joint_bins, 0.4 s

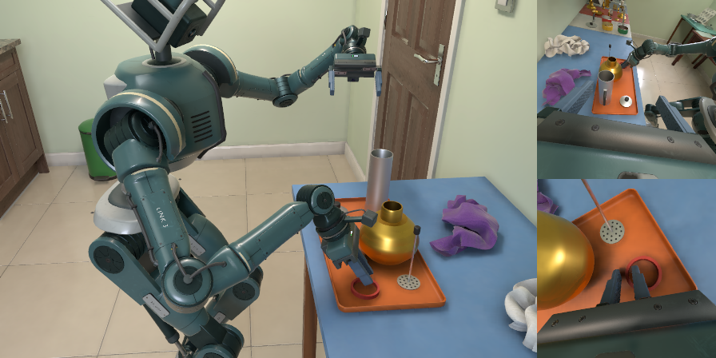R joints 37 40 -45 111 -151 84 49, 525 -206 23, 55 -1 -83, -2 -100 0, 20. L joints 53 49 -18 96 -64 89 -41, 468 201 300, 9 -89 -45, -99 -11 1, 110. Torso joints 319. Base. Camera 483 -1000 672, -18 86 -47, 98 20 -2

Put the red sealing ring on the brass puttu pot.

128 128 128 128 128 128 128 0 128 128 128 128 128 128 128 255 128 128 128 128
